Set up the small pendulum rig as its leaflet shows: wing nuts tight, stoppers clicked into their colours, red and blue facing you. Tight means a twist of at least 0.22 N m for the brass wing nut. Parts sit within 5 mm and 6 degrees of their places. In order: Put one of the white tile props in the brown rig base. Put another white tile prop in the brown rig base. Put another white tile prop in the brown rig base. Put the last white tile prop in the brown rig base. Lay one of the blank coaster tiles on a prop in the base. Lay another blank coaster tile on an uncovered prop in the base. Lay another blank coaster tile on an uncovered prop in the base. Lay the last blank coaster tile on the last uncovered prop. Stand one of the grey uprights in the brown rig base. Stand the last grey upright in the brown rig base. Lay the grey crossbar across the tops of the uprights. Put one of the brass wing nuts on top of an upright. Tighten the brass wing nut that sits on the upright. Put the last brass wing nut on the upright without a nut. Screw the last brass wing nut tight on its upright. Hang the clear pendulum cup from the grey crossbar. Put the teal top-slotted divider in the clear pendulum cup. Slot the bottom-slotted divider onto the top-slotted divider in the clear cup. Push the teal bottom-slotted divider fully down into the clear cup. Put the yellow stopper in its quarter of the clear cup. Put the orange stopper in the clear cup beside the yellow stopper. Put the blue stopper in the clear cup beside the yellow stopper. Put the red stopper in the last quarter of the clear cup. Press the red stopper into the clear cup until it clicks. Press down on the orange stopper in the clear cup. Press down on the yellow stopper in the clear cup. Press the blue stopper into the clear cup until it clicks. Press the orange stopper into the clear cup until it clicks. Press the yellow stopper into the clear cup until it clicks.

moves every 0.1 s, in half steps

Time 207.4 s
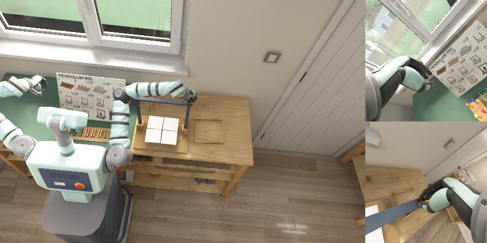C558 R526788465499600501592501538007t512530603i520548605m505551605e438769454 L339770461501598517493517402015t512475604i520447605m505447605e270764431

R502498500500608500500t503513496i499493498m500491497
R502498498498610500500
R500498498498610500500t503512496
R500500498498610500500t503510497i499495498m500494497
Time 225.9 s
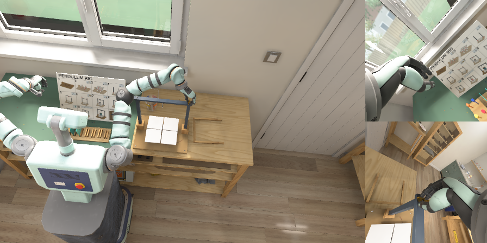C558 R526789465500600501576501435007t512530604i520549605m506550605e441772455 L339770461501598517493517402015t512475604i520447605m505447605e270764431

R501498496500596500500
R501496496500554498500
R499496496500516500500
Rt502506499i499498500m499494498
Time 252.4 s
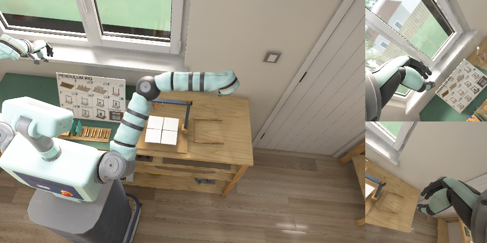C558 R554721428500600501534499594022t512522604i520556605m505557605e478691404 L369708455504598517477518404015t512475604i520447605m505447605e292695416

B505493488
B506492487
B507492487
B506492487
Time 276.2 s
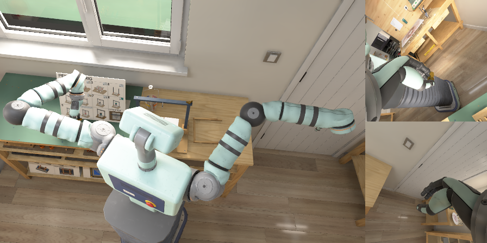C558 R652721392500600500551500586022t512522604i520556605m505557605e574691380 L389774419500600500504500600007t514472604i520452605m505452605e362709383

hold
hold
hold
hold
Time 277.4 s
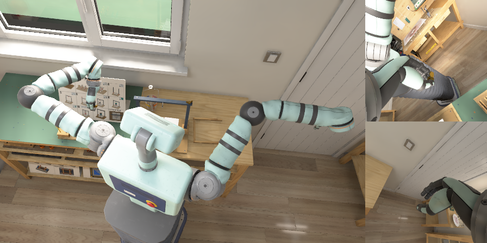C558 R652721393500600500551500586022t512522604i520556605m505557605e573691381 L410765435499600500505501600007t513471604i520451605m506452605e365712403

L584502562502502498500m499506497
L584506562
L584510562i498507498m500505498e563516588
L586512562
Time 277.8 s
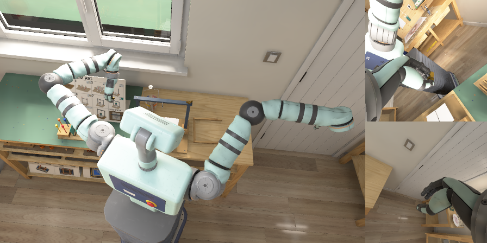C558 R652721392500600501550499586022t512522604i520556605m505557605e573691381 L428767450499600499506501600006t513471604i520452605m505452605e377716424

L586516562
L584522562502502498500
L582530561
L577538557502502500500
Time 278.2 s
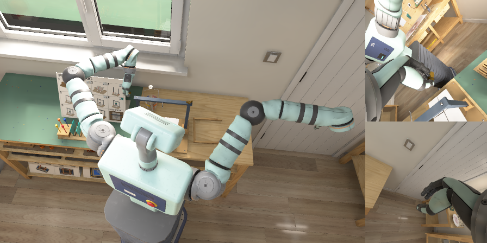C558 R652721393500600501551499586022t512522604i520556605m505557605e573691381 L446774464500600499507501600006t513471604i520452605m505452605e394721440

L566554549
L552564539
L529544520504502497500
hold
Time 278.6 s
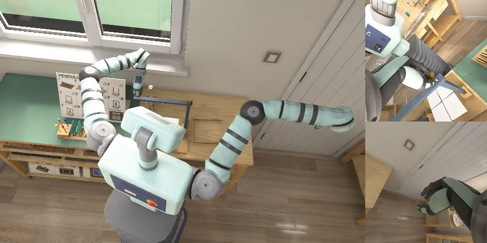C558 R652721393500600500550500586022t512522604i520556605m505557605e573691381 L456784471500600499509501600006t513471604i520452605m505452605e407728447

Lt501490497i499506498m500504498
Lt501492497i499505498
hold
hold
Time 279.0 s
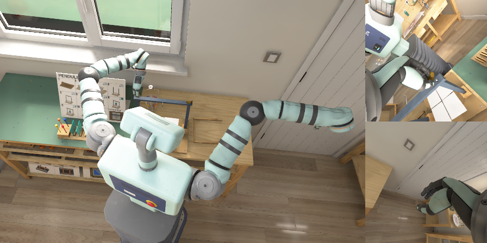C558 R652721392500600501551499586022t512522604i520556605m505557605e573691381 L455784471501600500508500600007t513471604i520452605m505452605e407728447

hold
hold
L500498498
hold
L495500497498500500500
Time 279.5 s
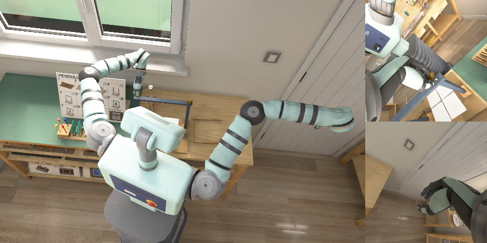C558 R652721392500600501550500586022t512522604i520556605m505557605e573691381 L456784471500600500509500600007t513471604i520452605m505452605e407728447

L491506495494500503500
L491508495492500503500
hold
L499498496
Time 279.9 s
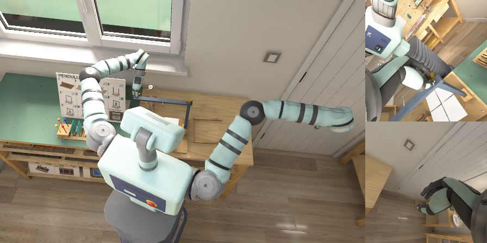C558 R652721392500600501550499586022t512522604i520556605m505557605e573691381 L454786471499600496509504600007t513471604i520452605m505452605e408729447

hold
hold
hold
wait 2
L497498496
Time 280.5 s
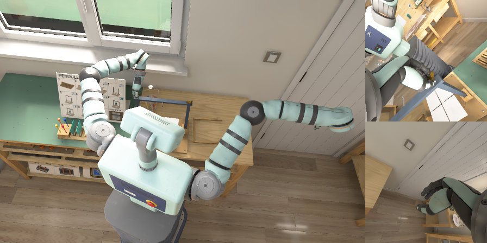C558 R652721392500600501550499586022t512522604i520556605m505557605e573691381 L454786470499600496509504600007t513471604i520452605m505452605e408729447

hold
hold
hold
L498502500
L496506501
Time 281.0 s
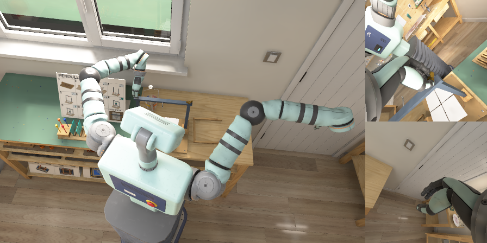C558 R652721392500600501550499586022t512522604i520556605m505557605e573691381 L454787471499600496509504600007t513471604i520452605m505452605e408729447

L498506500
L498504498
L500502498
hold
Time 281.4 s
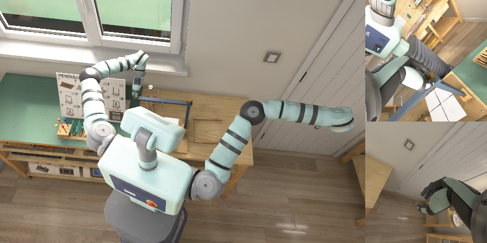C558 R652721392500600501550499586022t512522604i520556605m505557605e573691381 L454788471499600496508504600007t513472604i520452605m505452605e408730447

Lt502489497i499505498
Lt502488497i499506498
Lt502487496i498507498m500505498
hold
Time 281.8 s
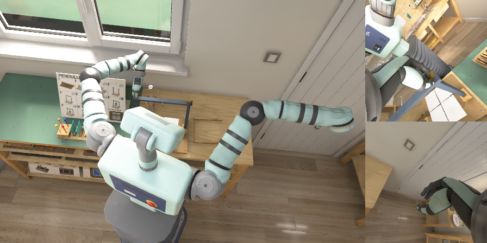C558 R652721392500600501550499586022t512522604i520556605m505557605e573691381 L454788471499600496509504600006t513471604i520452605m505452605e408730447

L498498498
L497492496
L497486496
L500482498t501492498i499506498m500503499
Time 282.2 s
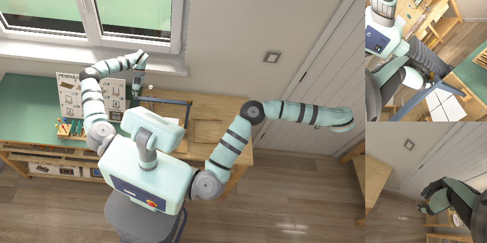C558 R652721392500600501550500586022t512522604i520556605m505557605e573691381 L454786471499600496509504600007t513471604i520451606m506452605e408729447

L500482498
hold
Lt501491497i499505498
hold
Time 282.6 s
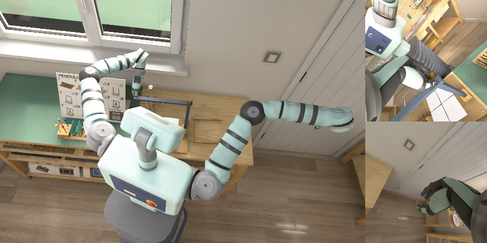C558 R652721392500600501550499586022t512522604i520556605m505557605e573691381 L454785471499600496508504600007t513471604i520451605m506452605e408728447

hold
hold
hold
L499496496
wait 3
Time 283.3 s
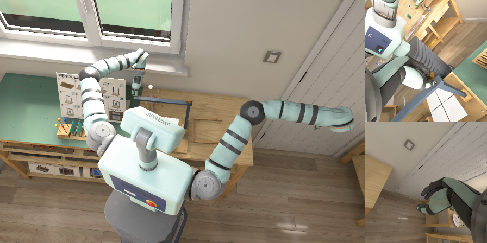C558 R652721392500600501550499586022t512522604i520556605m505557605e573691381 L454784471499600496509504600007t513471604i520451605m506451605e408728447

L500504498498500500500
L501510496496500499500
L501510496
L501508496
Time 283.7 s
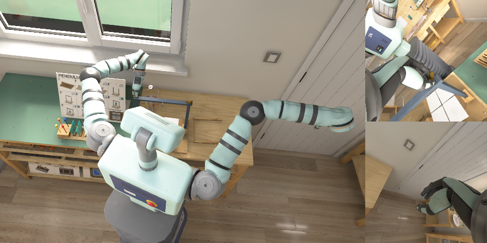C558 R652721392500600501550499586022t512522604i520556605m505557605e573691381 L454787470499600494508506599007t513471604i520451605m506451605e408729447

L501506496
L500504498
hold
hold
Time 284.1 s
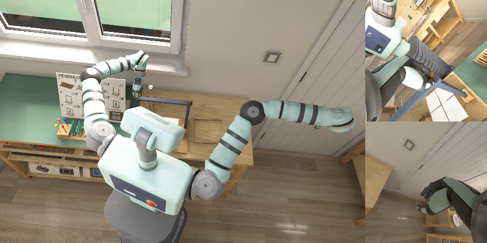C558 R652721392500600501550499586022t512522604i520556605m505557605e573691381 L454788471499600494509506599007t513471604i520451605m506451605e409730447

hold
L499498496500542498500
L499498496499586496500
L502496498499600494500i499506498m499504498
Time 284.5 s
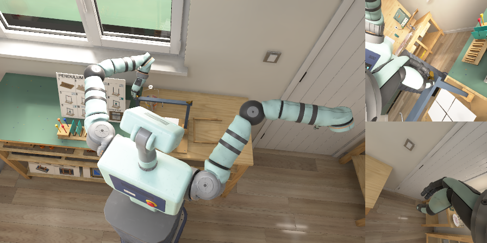C558 R652721392500600501551499586022t512522604i520556605m505557605e573691381 L454788470500600494548505588007t514471604i520451606m506452605e414726448

L502496498499602494500t499490497i499507498m499504498
L499496496499602496500t499488496i499508497m499505498
L497496496499602494500
L496498499499602494500m500504498
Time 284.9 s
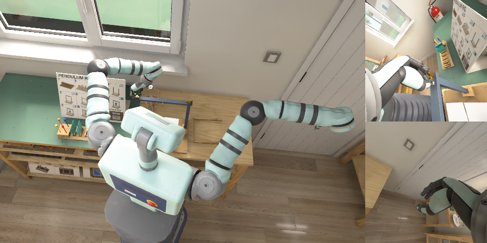C558 R653721392500600501550500586022t512522604i520556605m505557605e573691381 L454788470500600493596502529006t514471604i521451605m504453605e419717448

L496496499501602494500i498508497
L498496498501600494500
L500498498499600494500e461480485
L500496498499600494500
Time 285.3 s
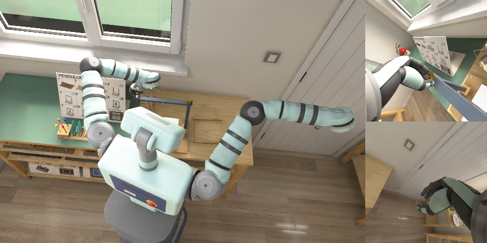C558 R652721392500600501550500586022t512522604i520556605m505557605e573691381 L454788470499600494589498454006t514471604i520451605m505453605e414710445

L498496498499600494500
L498496498499600492500
L498496498499600492500
L497498496499600492500
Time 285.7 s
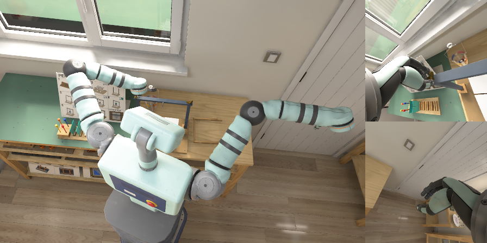C558 R652721392500600501550500586022t512522604i520556605m505557605e573691381 L454788470499600494530494405006t514471604i520451605m505453605e399709439

L497498496499600492500
L498496498499598492500
L498496500499598492500t499491497i499506498m500502499
L498498500497598492500t500497499i500502499m500501500
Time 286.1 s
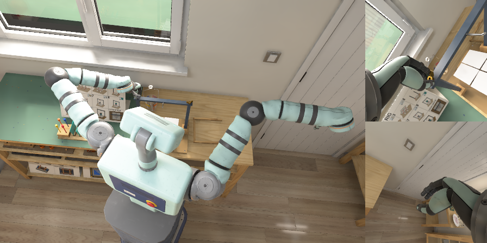C558 R652721392500600501550499586022t512522604i520556605m505557605e573691381 L454788470498600494455493411007t514471604i521451605m505453605e383711428

L498498498497592492500t500501500i500499500m500499500
L498496502499558492500t500501500
Lt499501500i500498500m500497500
L500496500500502498500t499502500i500498500m500497500
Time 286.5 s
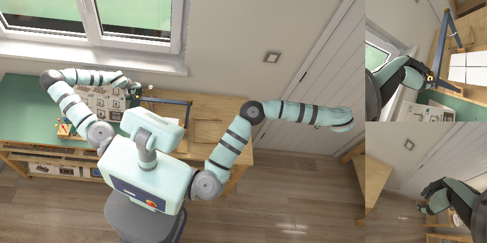C558 R652721393500600501550499586022t512522604i520556605m505557605e573691381 L454788470499600494427495432011t514474605i521449605m505451605e379712425

Lt499503500i500496500m500496500
hold
Lm500497501
hold
L500488498502500500500m500498501
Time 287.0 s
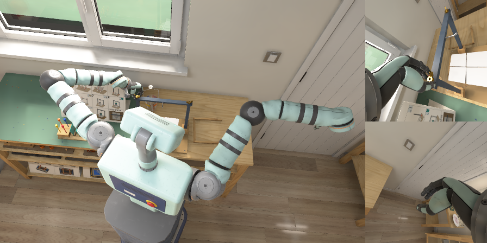C558 R652721392500600501550499586022t512522604i520556605m505557605e573691381 L454788470499600494427495432017t513476605i521445605m505447605e379712425

L497470496510500499500
L497466496510480501500i499500500
L497480496504438501500m501499500
L499492496502406502500e530490528
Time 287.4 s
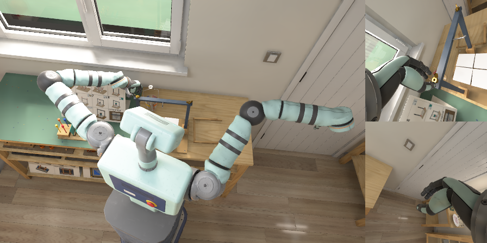C558 R652721392500600501551499586022t512522604i520556605m505557605e573691381 L454783470500600498443498418018t513476605i520445605m505446606e378711423

L502496500502394502500e553486547
L504496501502390502500
L504498499502390502500
L502498498502390502500
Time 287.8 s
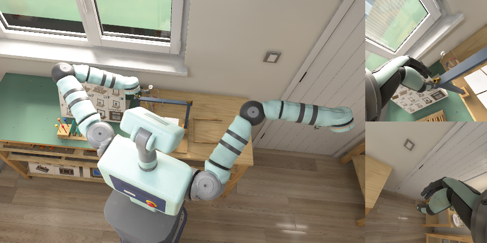C558 R652721392500600501551499586022t512522604i520556605m505557605e573691381 L454783471501600499521499402018t513476605i520445605m506445606e391709434

L499498496500390502500
L497496496500390502500
L497496496498390502500
L499498496498390502500
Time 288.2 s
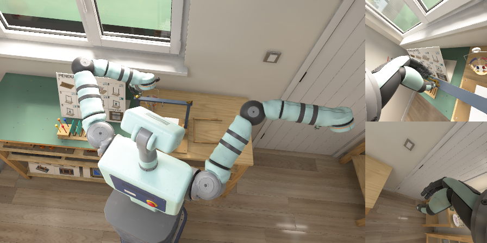C558 R652721392500600501550499586022t512522604i520556605m505557605e573691381 L454783471501600500587499450019t513476605i520445605m506445606e408709443

L499500496498390502500
L499500496498390502500
L500498498500392502500
L498498498500392500500
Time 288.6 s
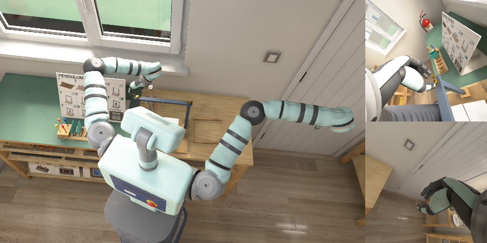C558 R652721392500600501550499586022t512522604i520556605m505557605e573691381 L454783471500600500595500532019t513476605i520445605m506445606e416714447

L497498496500392500500
L495506497500410500500
L496524499500452500500
L498532498
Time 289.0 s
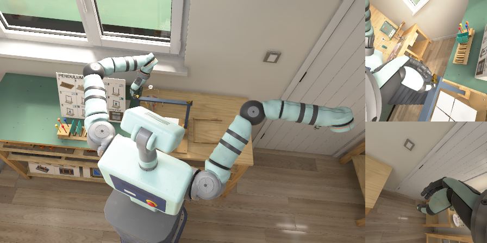C558 R652721392500600501550499586022t512522604i520556605m505557605e573691381 L454786471500600500558500582019t513476605i520445605m506445606e414723448

L499518496
hold
hold
L500498498t499495500i500505500m500505500
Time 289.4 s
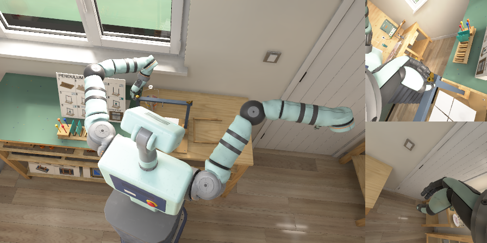C558 R652721392500600501550499586022t512522604i520556605m505557605e573691381 L454788470500600500558500582019t513476605i520445605m506445606e414724448

Lt500492498i500504499m499504498
Lt500499500i500502500m500502500
Lt500496499i500502499m500502499
Lt501488496i499506498m500507498
Lt502483494i499508497m499509496
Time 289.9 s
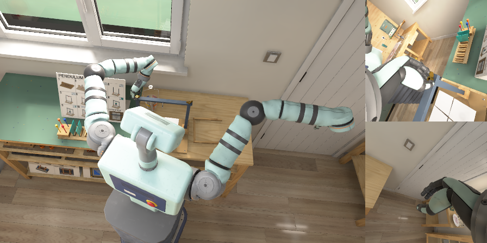C558 R652721392500600501550499586022t512522604i520556605m505557605e573691381 L454788471500600500558500582008t513471604i520450605m506450605e414725448

L499496496500518500500t501486495i499507498m499507497
L499496496500560500500t501486495i499507498
L500496498500594500500t501487495
L500496498500606500500i499508497
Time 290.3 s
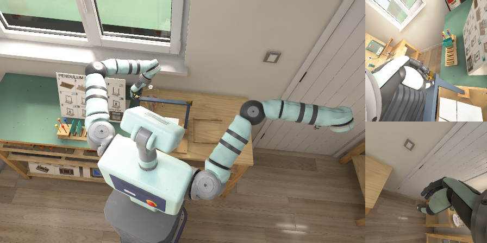C558 R652721392500600500551500586022t512522604i520556605m505557605e573691381 L454788471500600500586500552007t513470604i520450605m505451604e417719448

L497496496500608500500
L498496498500610500500
L498496498500610498500e472476486
L496496499500608498500t500488496i498507498m500504499
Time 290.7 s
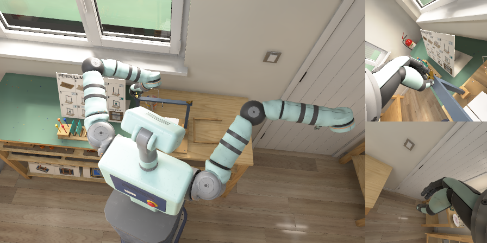C558 R653721392500600501550500586022t512522604i520556605m505557605e573691381 L454788470500600499596500471006t514470604i520450605m505452604e413712445

L496496499500608500500t500489496
L498496498500608500500t499490497i499506498m500503499
L498496498500608498500t499492497i500505498
L498498498500606498500t498493498i500504499m501502499
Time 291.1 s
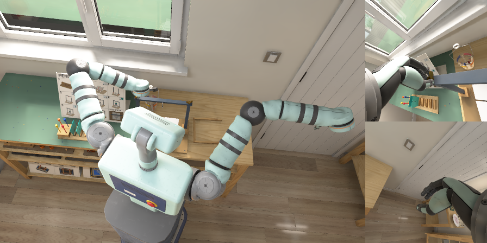C558 R652721392500600501550500586022t512522604i520556605m505557605e573691381 L454788470499600499542500409007t514470604i520450605m505452605e399709439

L498498498500606498500t498494498m501501499
L498496498499608496500
L496498499497608496500t499495499m500501500
L496498499498606498500
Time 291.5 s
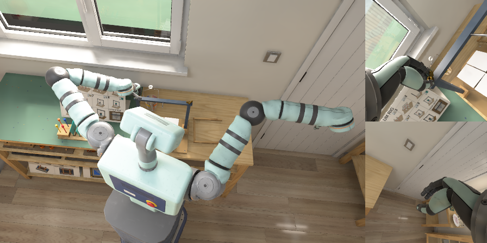C558 R652721392500600501550499586022t512522604i520556605m505557605e573691381 L454788470499600499461499408008t513471604i520450605m506451605e382711428

L498498500499590496500t499496499i499503499
L501496504501548496500t499497499i499502499m500500499
Lt498498499
L500496500498500498500t498499499i500501499m500499500
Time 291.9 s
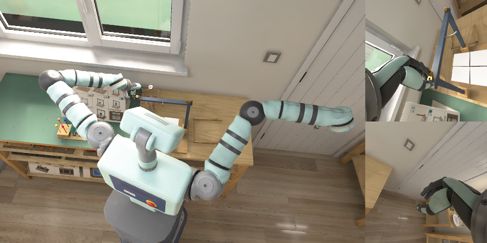C558 R652721392500600501550499586022t512522604i520556605m505557605e573691381 L454788470499600500427500432009t513472604i519450605m505450604e378712424

Lt499496498i500503499m500501500
Lt500491497i500505499m500503499
L498496498500500500500t501485495i499507498m500506498
Lt500490497i499505498m500504498
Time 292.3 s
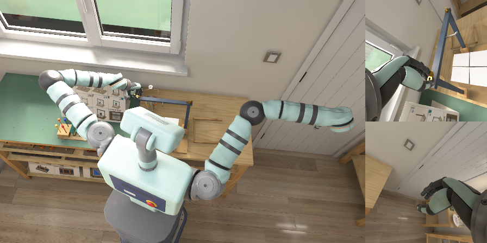C558 R652721392500600501550499586022t512522604i520556605m505557605e573691381 L454788470500600499427500432007t513470604i520450605m506451605e378712424

Lt500499500i500501500m500501500
Lt500502500i500499500m500499500
Lt500503500i500498500m500498500
Lt500503500i500498500m500497500
hold
Lt500501500i500499500m500497500
Lt500501500i500498500
L500492498
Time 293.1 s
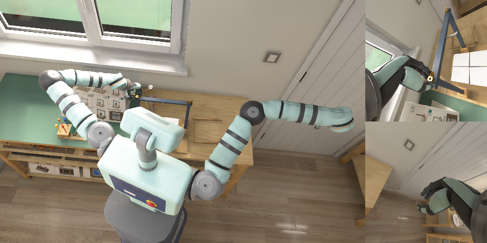C558 R652721392500600501550499586022t512522604i520556605m505557605e573691381 L454788471500600499427500432015t513475604i520447605m506446605e378712424

L500474498
L499464496500486500500
L499478494498446502500
L499492496500408502500
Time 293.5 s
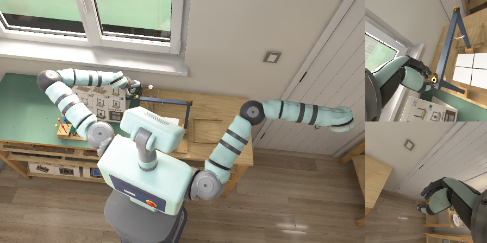C558 R652721392500600501551499586022t512522604i520556605m505557605e573691381 L454784470499600498441498419017t513475604i520446605m506446605e378710423

L502494500502392500500
L504494501504390499500e569484555
L502498500502390502500
L502498498500390502500
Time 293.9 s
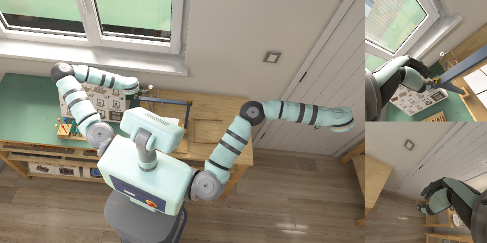C558 R652721392500600501551499586022t512522604i520556605m505557605e573691381 L454783471501600499519499402017t513475604i520446605m506446605e391708433

L502498498501390504500
L499496496501390504500
L497496496500390502500t500501500
L497498496500392502500
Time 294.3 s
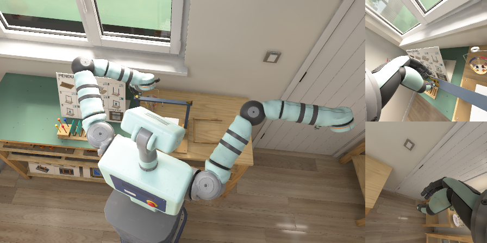C558 R652721392500600501550499586022t512522604i520556605m505557605e573691381 L454783471501600500585499448017t513475604i520446605m506446605e408708442

L499498496500392502500
L500500498500390502500
L500498498500392500500
L498498498498392500500
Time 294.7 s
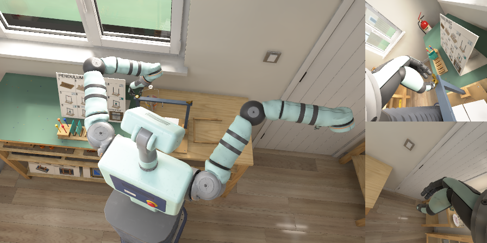C558 R652721392500600501550499586022t512522604i520556605m505557605e573691381 L454783470500600500596500529017t513476604i520446605m506446605e416713446

L498498498498392500500
L498506498500408500500
L495524497500450500500
L495532497500484500500
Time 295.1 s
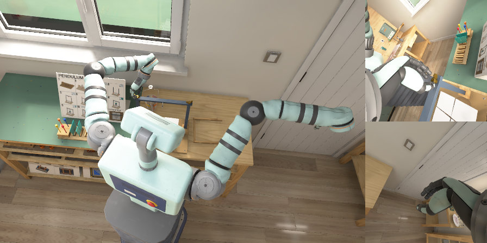C558 R652721392500600501550499586022t512522604i520556605m505557605e573691381 L454786471500600499560501580017t513476604i520446605m506446605e414722448

L500520498
hold
hold
L497496496t500498500i500504500m500503500
